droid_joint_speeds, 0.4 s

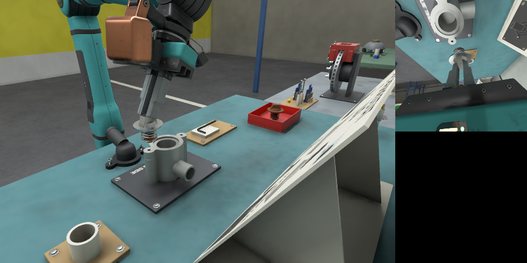R joints -9 -13 110 -30 77 82, 559 -33 1013, 19 -46 -87, 93 38 0, 11. Camera 958 -187 1165, -76 49 -42, 55 84 0

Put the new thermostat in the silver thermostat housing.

[-0.19, 0.00, 0.16, -0.06, 0.03, 0.39, 1.00]
